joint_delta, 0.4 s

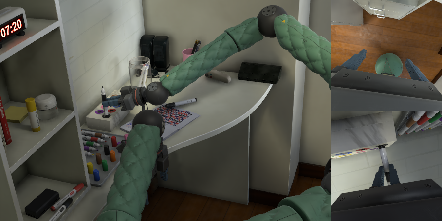R joints 107 41 -126 94 -4 -33 -64, 1034 -218 862, 94 24 -23, -24 97 0, 15. L joints 88 53 -79 126 94 -98 73, 613 187 866, 0 0 -100, 0 -100 0, 110. Torso joints 466. Base. Camera 9 1191 1768, 42 -77 -49, -89 -45 -7

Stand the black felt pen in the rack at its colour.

R488501505497489498504485 B500500500
